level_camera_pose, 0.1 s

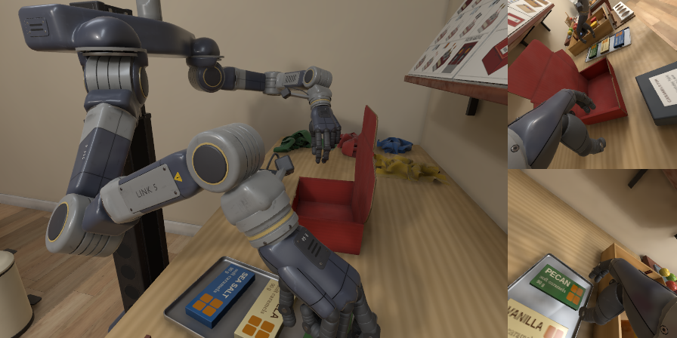R 77 298 253, 0 100 -1, 88 0 -47, 59, tips 15 10 124, 23 83 126, 6 84 126, -10 40 67, -21 40 61. L 186 242 792, 0 100 1, -5 0 100, 59, tips 15 -10 124, 23 -84 125, 6 -84 125, -9 -41 66, -21 -39 60. Base. Camera 378, 0 34 94, 100 1 0
R519574313500600499588500453059t500500500i500500500m500500500r500500500l500500500 L547561448500600501495500600059t500500500i500500500m500500500r500500500l500500500 B500500500

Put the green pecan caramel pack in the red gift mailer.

R524573322500600500588500453059l500500499 L547561448500600500495500600059t500499500m501500500
